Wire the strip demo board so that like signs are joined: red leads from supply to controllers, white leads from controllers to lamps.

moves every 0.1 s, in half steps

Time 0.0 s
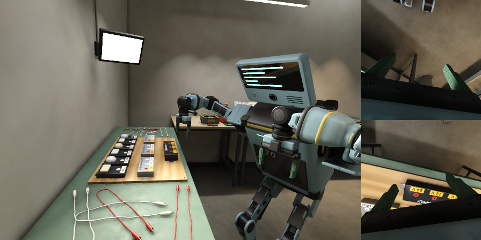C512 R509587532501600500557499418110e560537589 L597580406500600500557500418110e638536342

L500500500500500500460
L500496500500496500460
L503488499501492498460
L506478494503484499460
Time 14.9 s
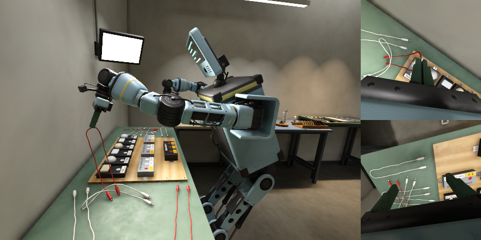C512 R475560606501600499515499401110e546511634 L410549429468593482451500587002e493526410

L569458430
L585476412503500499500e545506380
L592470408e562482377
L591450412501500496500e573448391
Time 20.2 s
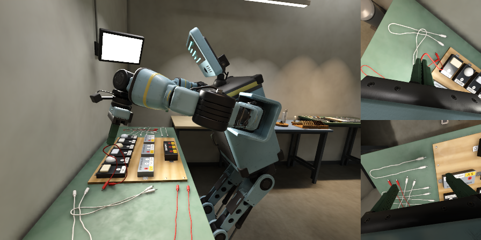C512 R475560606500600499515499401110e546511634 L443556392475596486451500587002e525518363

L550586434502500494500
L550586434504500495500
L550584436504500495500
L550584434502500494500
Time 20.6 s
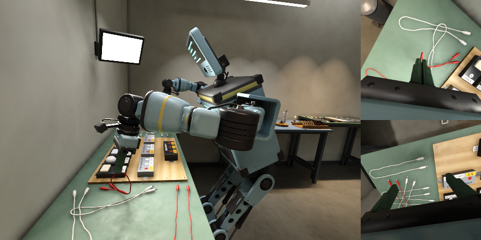C512 R475560606501600499515499401110e546511634 L455576376480597489451500587002e538527354

L550584436501500496500
L550584436503500497500
L547582437504500495500
L545580439
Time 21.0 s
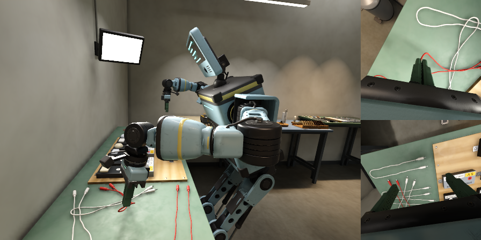C512 R475560606500600499515499401110e546511634 L466594362483598491451500587002e549533349

L543572444501500496500
L538562453e530506493
L525542468
L514522481
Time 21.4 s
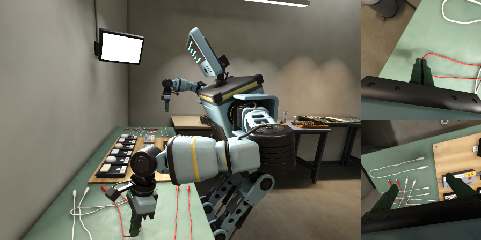C512 R475560606501600499515499401110e546511634 L474608352485598491451500587002e556535348

L507510492
hold
hold
hold
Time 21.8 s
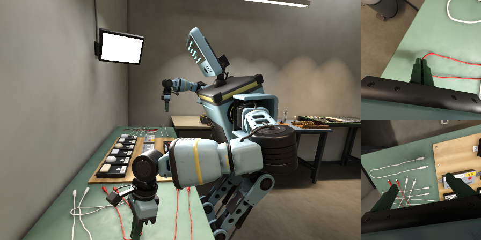C512 R475560606501600499515499401110e546511634 L475609351485598491451500587002e557535347

L500500500501498498525
hold
L498500499500500500500
hold
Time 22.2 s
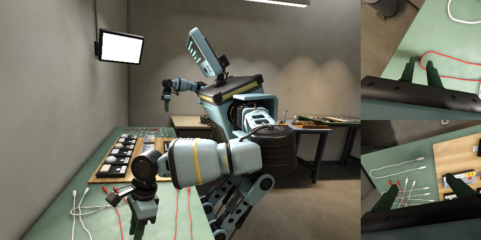C512 R475560606501600499515499401110e546511634 L475609351486599491450500587027e556535348

hold
hold
L500490500
L500476500499502502500
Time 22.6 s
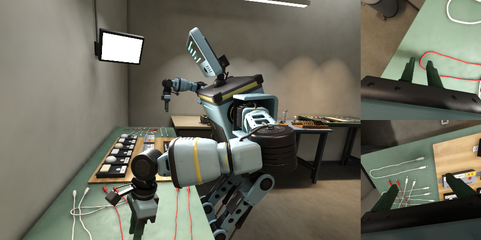C512 R475560606501600499515499401110e546511634 L474607351485599491451500587027e557535347

L499452502499506504500
L499430504499510504500
L495402509496518507500
L490384518494528513500
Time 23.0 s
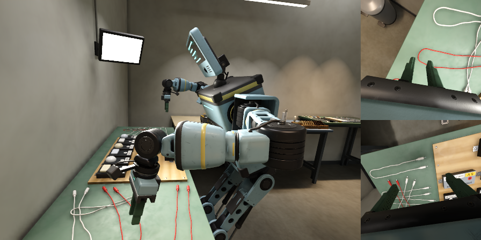C512 R475560606501600499515499401110e546511634 L473590353479597491460500592027e560532347

L482388530494536519500
L476406543493542521500
L472428554495546523500
L470450562498548527500
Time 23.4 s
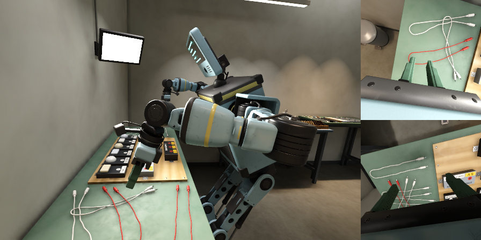C512 R475560606501600499515499401110e546511634 L469573361464593495487500599027e563529346

L469468566500548525500
L467480569502548526500
L467492571505548525500e498500499
L466502573507548525500e494498500
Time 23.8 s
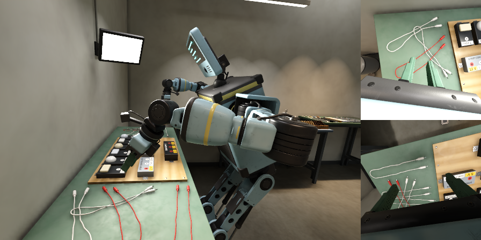C512 R475560606500600499515499401110e546511634 L461568378447583515527500596027e564529346

L466510575509546526500
L467522576511546525500
L468544574512548521500
L470564568515546519500
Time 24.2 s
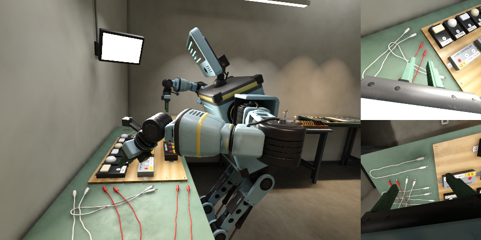C512 R475560606501600499515499401110e546511634 L454575394444572541559500581027e559532347

L474582557513538517500
L480588542510528514500
L487582527506516508500
L491566514501508503500
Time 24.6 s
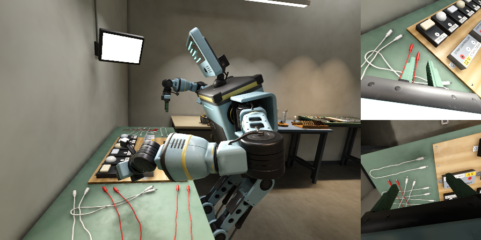C512 R474560606501600499515499401110e546511634 L450592402447564555572500569027e552539349

L494546506
L497526503500500500500
L499512502
hold
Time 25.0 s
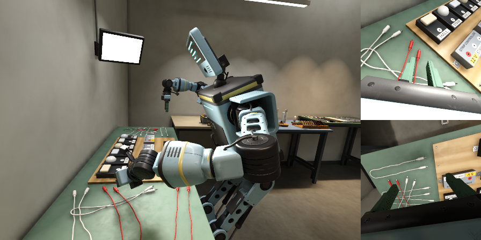C512 R475560606500600499515499401110e546511634 L450598403447564556572500569027e550542350

hold
hold
L492504506
L482510515
L471522526e464508514
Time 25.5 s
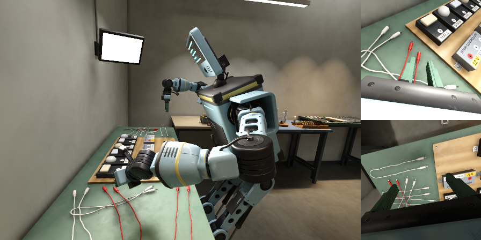C512 R475560606500600499515499401110e546511634 L447599405447564556572500569027e547543351

L465534531e454510519
L466542529
L471546524
L482544515
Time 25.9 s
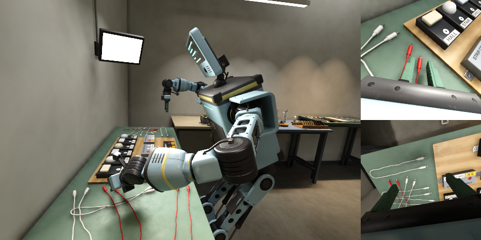C512 R475560606501600499515499401110e546511634 L440608411447564556573500569027e538547355

L491536510
L495524503
L497516501
hold
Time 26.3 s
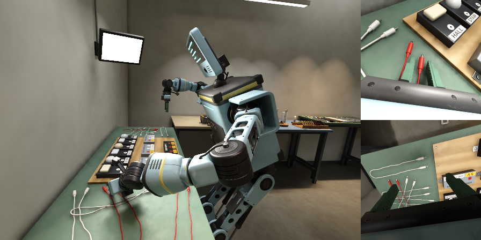C512 R475560606500600499515499401110e546511634 L439613411447564556573500569027e536550357

hold
hold
L500506500498500499473
hold
hold
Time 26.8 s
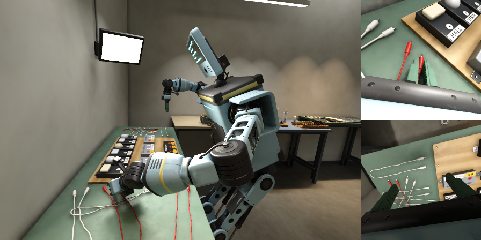C512 R475560606500600499515499401110e546511634 L440613412447564556573500569011e536550357

L497506497500500500500
hold
hold
hold
hold
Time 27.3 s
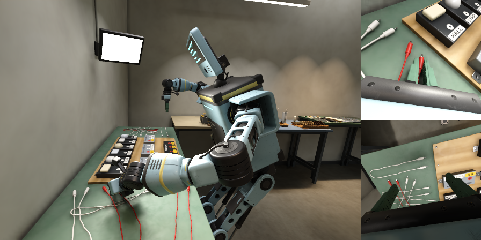C512 R475560606500600499515499401110e546511634 L440613412447564556573500569011e536550357

L498494499
L500480500
L499452502498498499500
L502432507495494496500
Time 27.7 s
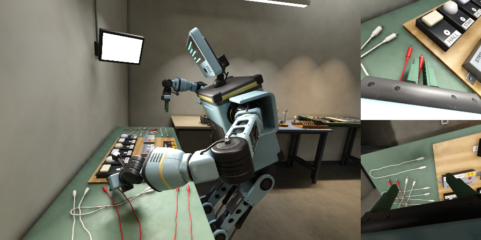C512 R474560606501600499515499401110e546511634 L439608412447565555572500569011e537547356

L504428514492486491500
L503436516490478486500
L503442518488476484500
L505446525485472481500e473442512
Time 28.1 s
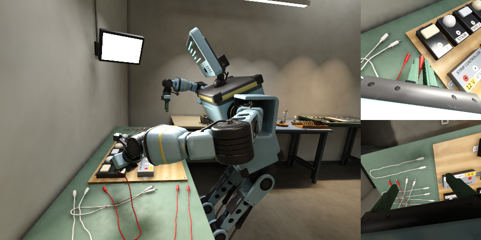C512 R475560606501600500515499401110e546511634 L440594415446572543562500578011e535535355

L508452534485464476500
L510456541484458472500
L514464549485456468500
L516470554488456467500
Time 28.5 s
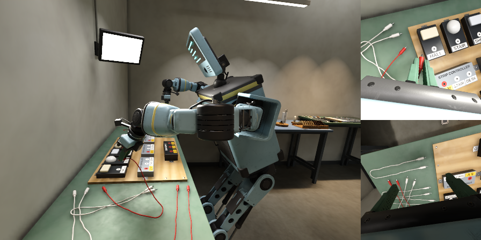C512 R475560606501600500515499401110e546511634 L443583425455588516534500594011e525524362

L517476558490456465500
L518482560492456466500e433460573
L521484566496454465500
L520488567499454464500
